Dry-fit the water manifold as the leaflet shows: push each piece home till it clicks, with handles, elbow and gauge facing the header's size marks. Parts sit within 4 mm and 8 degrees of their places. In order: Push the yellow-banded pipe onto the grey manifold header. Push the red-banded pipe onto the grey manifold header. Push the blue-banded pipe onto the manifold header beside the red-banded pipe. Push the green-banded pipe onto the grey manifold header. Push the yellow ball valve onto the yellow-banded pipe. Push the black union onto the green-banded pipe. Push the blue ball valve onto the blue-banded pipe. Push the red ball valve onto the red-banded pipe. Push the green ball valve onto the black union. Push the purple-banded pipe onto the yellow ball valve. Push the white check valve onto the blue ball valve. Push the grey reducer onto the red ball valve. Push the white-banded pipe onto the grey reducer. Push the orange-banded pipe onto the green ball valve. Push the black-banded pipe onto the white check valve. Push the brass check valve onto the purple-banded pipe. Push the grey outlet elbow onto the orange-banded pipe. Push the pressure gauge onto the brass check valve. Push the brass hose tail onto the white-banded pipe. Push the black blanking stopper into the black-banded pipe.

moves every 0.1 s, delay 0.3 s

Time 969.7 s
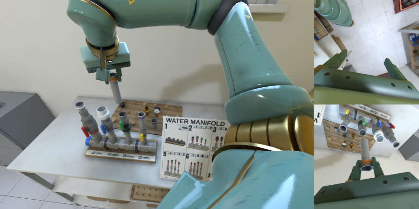C540 R465551345482588544408500462031e543506343 L371531155500600499430499428110e400500217 E454540

hold
hold
R502509499
R502517498
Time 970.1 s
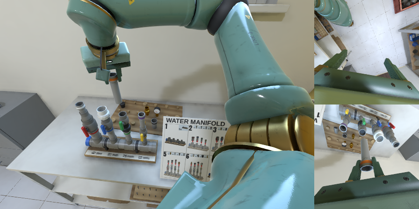C540 R465551345482588544408500462031e543506343 L371531155500600499430499428110e400500217 E454540

R502517498
R502512498
R501506499
hold
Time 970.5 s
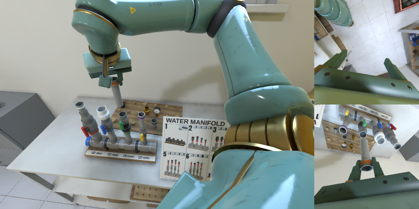C540 R465556345482588544408500462031e543508344 L371531155500600499430499428110e400500216 E454540

R500500500
hold
R501501499
R500510499500499500500
R500519500
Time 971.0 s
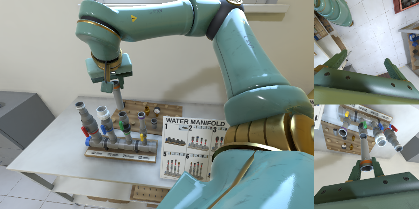C540 R465558345482588544408500462031e543509345 L371531155500600499430499428110e400500217 E454540

R500520500
R501517500
R501514500
R501514499
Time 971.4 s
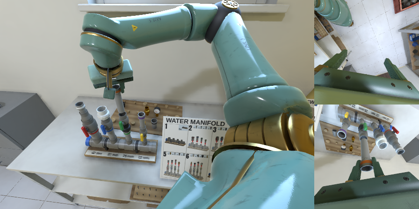C540 R465564345482588544408500461031e543512346 L371531155500600499430499428110e400500216 E454540

R501514499
R501514499
R501509499
R501507499
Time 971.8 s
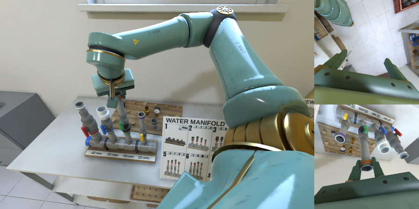C540 R465571345482588544408500461031e542515347 L371531155500600499430499428110e400500216 E454540

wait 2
R501503499
R501499500
R501498500
hold
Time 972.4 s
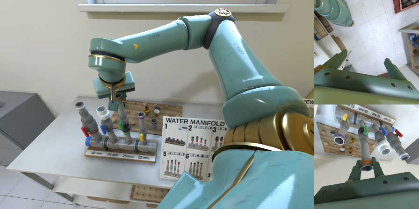C540 R465571345481588544408500461031e542515347 L371531155500600499430499428110e400500217 E454540

hold
R500498499500500499518
hold
hold
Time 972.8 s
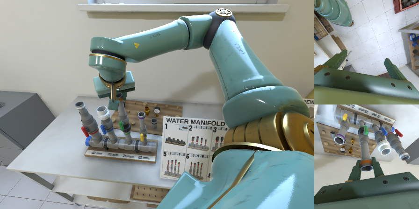C540 R465571345481588544408500461031e542515347 L371531155500600499430499428110e400500216 E454540

R501499499
R501493500
R501481501
R507475508497502500506
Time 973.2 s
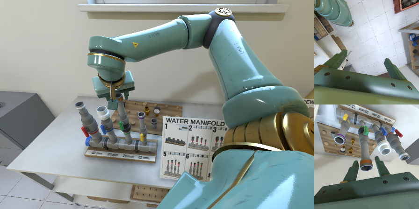C540 R465571345482588544408501461049e542515347 L371531155500600499430499428110e400500217 E454540

R518479521492505498500
R526495530489508497500
R527516531489508497500
R524533527490507497500
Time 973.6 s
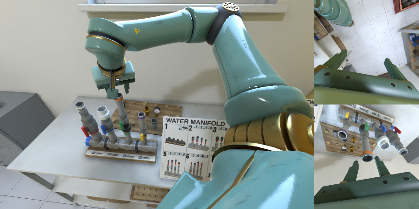C540 R469562349484591539407500464055e547512346 L371531155500600499430500428110e401500217 E454540

R520541524492506498500
R518544521493506498500
R518544520493505498500
R519544520492505498500
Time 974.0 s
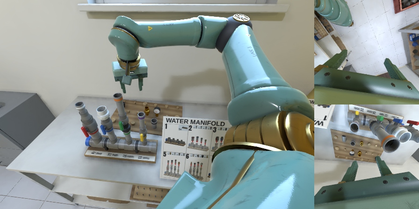C540 R479574361491596526403498474055e556521348 L371531155500600499430500428110e400500216 E454540

R518544520492505499500
R518545520493506499500
R517545519494505498500
R516547517494504498500
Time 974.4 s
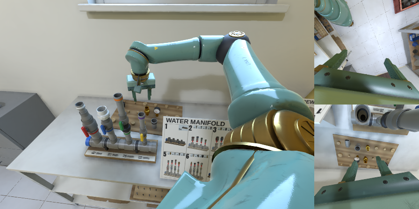C540 R486593370496599515402498482055e559530349 L371531155500600499430499428110e400500216 E454540

R513547514495504499500
R511549512496504500500
R509550510496503500500
R508545508497502499500
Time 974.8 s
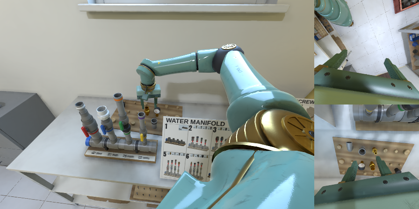C540 R493613378499600506401500489055e559539350 L371531155500600499430499428110e400500216 E454540

R506537507498501499500
R503524505499501500500
R502510502
hold
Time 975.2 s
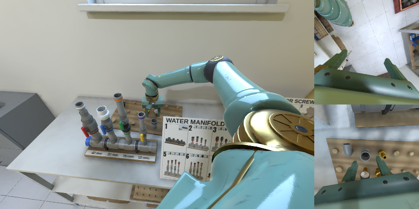C540 R497633382501600501400501492055e554547351 L371531155500600499430499428110e400500216 E454540

hold
hold
R500514500
R502527500500500501500
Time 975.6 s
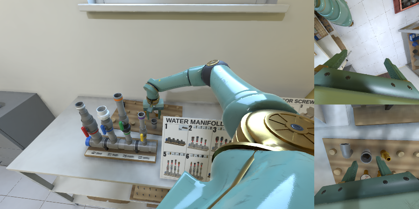C540 R497636382500600500400500493055e554549351 L371531155500600499430499428110e400500217 E454540

R502530499
R501522499
R500512499500500500500
hold
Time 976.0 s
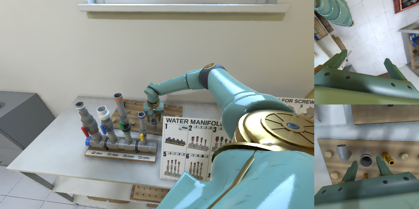C540 R497644382500600500400500493055e552553350 L371531155500600499430499428110e400500216 E454540

hold
R501499500500500500460
R501500500500500500460
R500500500500500500460
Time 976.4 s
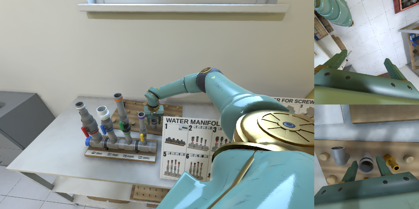C540 R497648382500600500400500493055e550555350 L371531155500600499430499428110e400500217 E454540

hold
R500497499
R500485500
R500471500
R497457497
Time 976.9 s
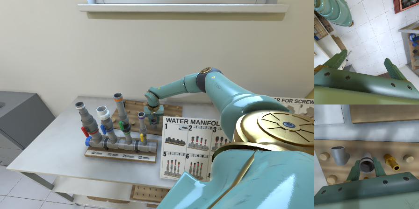C540 R497647382500600500400500493036e550555350 L371531155500600499430499428110e400500217 E454540

R492449494500499500500
R488447492500497500500
R485447490499497499500
R483447488499497499500e494474501
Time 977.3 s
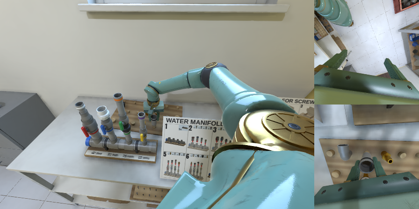C540 R496634382499600501400499493036e555547351 L371531155500600499430499428110e400500217 E454540

R481447487499497500500
R480448486500497500500
R479449486500496499500
R477451484500495499500
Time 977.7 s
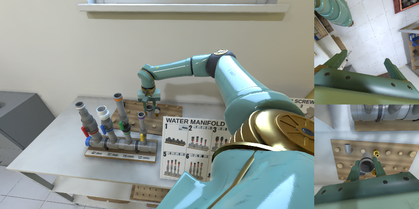C540 R490611377499600500401499488036e555536351 L371531155500600499430499428110e400500216 E454540

R474454482499495500500
R468460478499495500500
R464465475500494500500
R461469473500493500500
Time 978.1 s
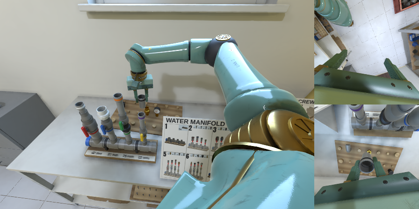C540 R481590371500600500402500482036e549527350 L371531155500600499430499428110e400500217 E454540

R460471472500493500500
R460472472500493500500
R460473473500493501500
R461475473500493501500
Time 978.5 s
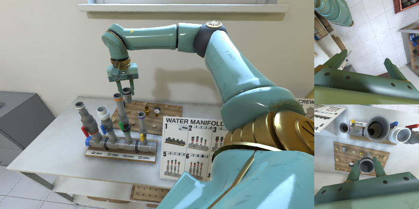C540 R465575360500600500404500473036e534519348 L371531155500600499430499428110e400500217 E454540

R465481475500494500500
R479494484500496500500
R493506494
R501509500
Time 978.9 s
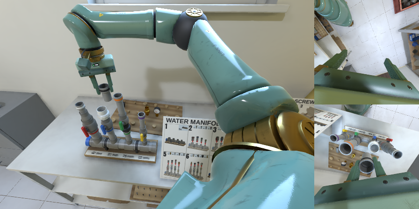C540 R448564348500600500407500464036e518513342 L371531155500600499430499428110e400500217 E454540

hold
hold
hold
R501509499
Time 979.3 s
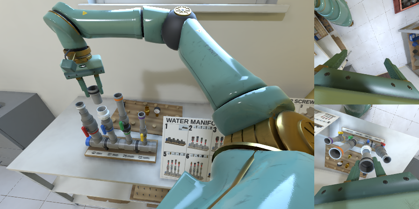C540 R445566346500600500408500461036e517514341 L371531155500600499430499428110e400500216 E454540

R503519498
R503521498
R501516499
R500514499
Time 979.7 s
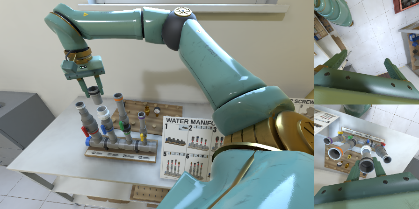C540 R445568346500600500408500462036e517516343 L371531155500600499430499428110e400500217 E454540

R501514499
R501514500
R501514500
R500509500
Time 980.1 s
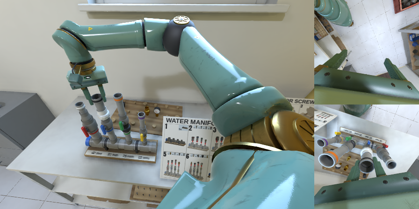C540 R445576345500600500408500462036e517520344 L371531155500600499430499428110e400500217 E454540

hold
hold
hold
R501502500
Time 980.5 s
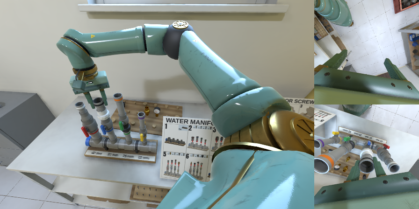C540 R445579346499600500408500462036e517521345 L371531155500600499430499428110e400500217 E454540

R501498500
R500497499
hold
hold
R501497499500500500518
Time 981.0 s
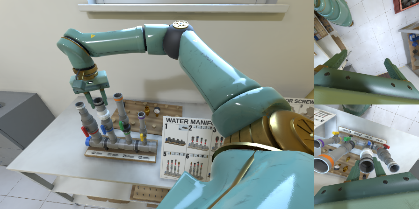C540 R445579345500600500408500462036e518521344 L371531155500600499430499428110e401500216 E454540

hold
hold
hold
R500498500
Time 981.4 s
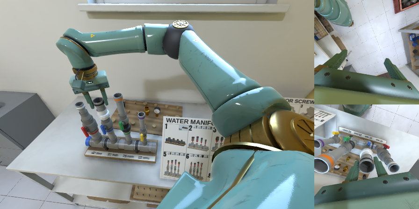C540 R445578345500600500408500461054e518521344 L371531155500600499430499428110e400500216 E454540

R500487500
R501476502500500500490
R509475514501502500500
R517483528503504500500
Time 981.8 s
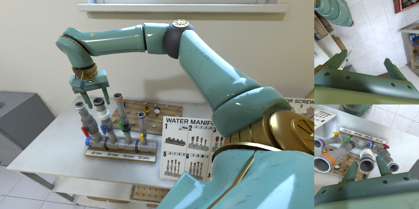C540 R445577345500600500408500461054e517520344 L371531155500600499430499428110e400500216 E454540

R523494539504505501500
R526505543505506501500
R526515543505506501500
R525522541505506501500
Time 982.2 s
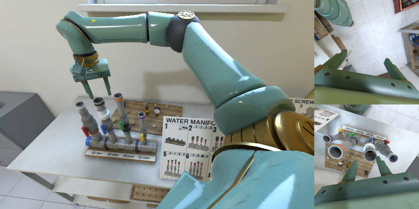C540 R450569353499600503406500465054e523516345 L371531155500600499430500428110e400500217 E454540

R524526540505506501500
R523527539505506501500
R522531537505505501500
R520535533505504501500
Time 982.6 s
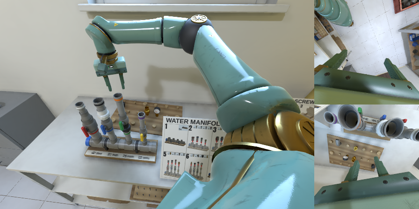C540 R460576371498600509404501473044e532521348 L371531155500600499430500428110e400500217 E454540

R518540530504504501500
R517542527503504501500
R516543526503504501500
R515543525504504501500
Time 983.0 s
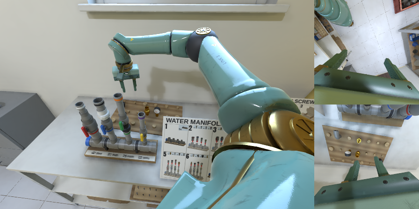C540 R469590387498599516402501481044e537529350 L371531155500600499430499428110e400500216 E454540

R515544525504503501500
R516544525503503501500
R515543525503504501500
R514542524504504501500
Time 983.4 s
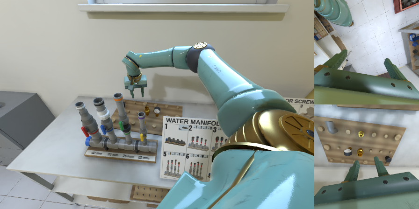C540 R476609398498598520401501487044e538540351 L371531155500600499430499428110e400500216 E454540

R512535521503503501500
R509527516502502501500
R505515508502501501500
hold
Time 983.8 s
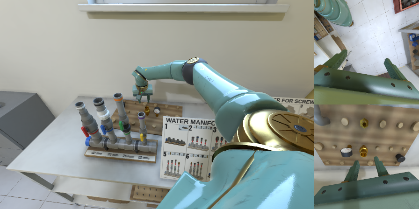C540 R483627409499597524400501492044e534551350 L371531155500600499430499428110e400500216 E454540

hold
R499499500
hold
hold
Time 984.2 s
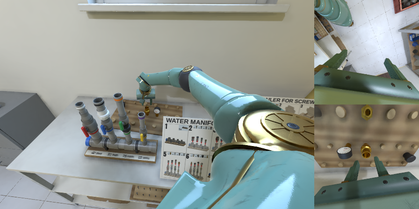C540 R485633412498597526400500493044e533554350 L371531155500600499430499428110e400500216 E454540

R500513500
R500525500
R500528500
R500521500
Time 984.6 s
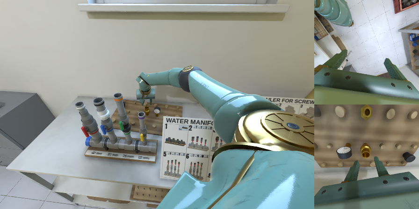C540 R485633412498597526400500493044e532555350 L371531155500600499430499428110e400500216 E454540

R501511500
R501503500
hold
R500500499500500500460
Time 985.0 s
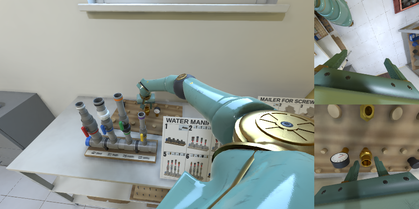C540 R485643412498597526400500494044e528561347 L371531155500600499430499428110e400500216 E454540

R500500500500500500460
R501500500500500500470
hold
R500499500
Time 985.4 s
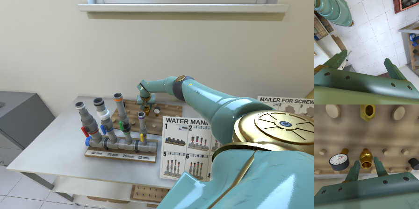C540 R484643412498597526400500493027e528561348 L371531155500600499430499428110e400500217 E454540

R500487500
R500471499
R501457492
R501450483500501500500
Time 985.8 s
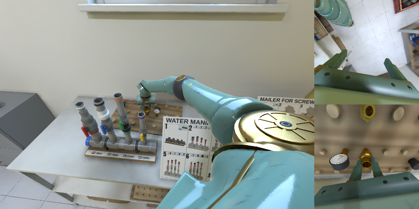C540 R485643412498597526400500493027e529560348 L371531155500600499430499428110e400500216 E454540

R501449475499502500500
R501451470499502500500
R501453468499502500500
R501454468499503499500
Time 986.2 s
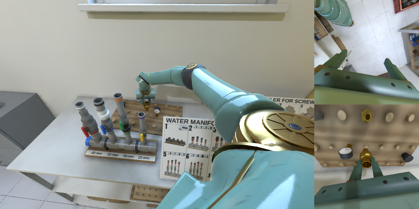C540 R485625408498596527400500494027e541546351 L371531155500600499430499428110e400500216 E454540

R501453467499503499500
R501452467499502500500
R501452467500502500500
R500454467500503500500
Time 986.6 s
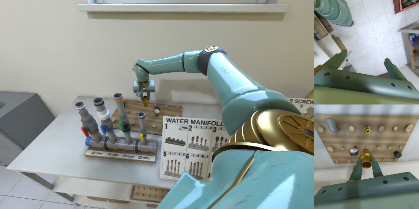C540 R485606394499596526400500498027e550534351 L371531155500600499430499428110e400500216 E454540

R500456464499503499500
R500460460499503499500
R501465455500503500500
R501469451500503500500
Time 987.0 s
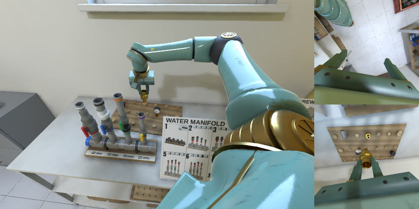C540 R485586381500596527400499501027e556525349 L371531155500600499430499428110e400500217 E454540

R501471450499503500500
R501472450499504499500
R501475451499504499500
R501481457499503500500
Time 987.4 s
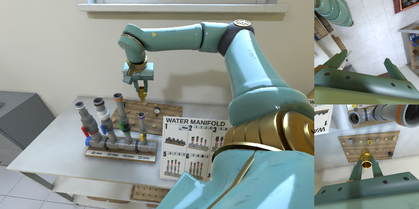C540 R486572361501596527400499505027e557519347 L371531155500600499430499428110e400500217 E454540

R501495473
R500507490
R500508498
hold
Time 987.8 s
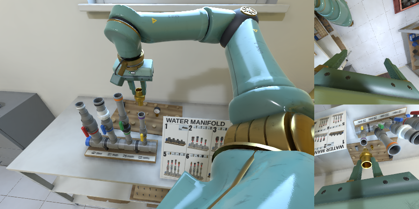C540 R486563343502596526400499510027e555514346 L371531155500600499430499428110e400500217 E454540

hold
hold
hold
R501509501
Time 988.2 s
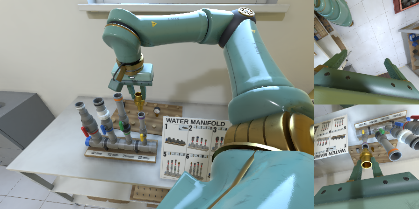C540 R486566342502597525401500510027e554515346 L371531155500600499430499428110e400500216 E454540

R501519502
R501520502
R501515501
R501513499
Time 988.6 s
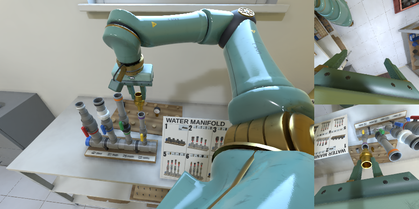C540 R486569342502597525401500510027e554517347 L371531155500600499430499428110e400500217 E454540

R500514499
R500515499
R501513499
R501508500
